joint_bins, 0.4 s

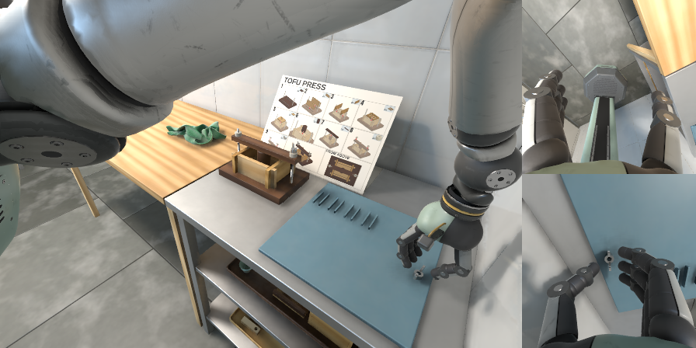R joints 39 125 -98 89 -35 28 41, 49 -761 56, 3 1 -100, 90 43 3, 27, tips 0 -23 145, 23 22 146, 0 21 147, -23 22 146. L joints 118 8 -109 98 -71 25 -90, 485 -12 189, 0 0 -100, 0 -100 0, 126, tips 0 76 145, 23 -74 147, 0 -74 147, -23 -74 147. Torso joints 716. Base. Camera -195 -368 483, 81 -19 -55, -22 -97 0

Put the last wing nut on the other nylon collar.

135 120 116 125 136 121 132 51 128 130 128 128 127 128 128 126 128 128 127 128 128 128 128 128 128 128 128 255 128 128 128 128 128 128 128 128 128 128 128 128 128 128 128 128
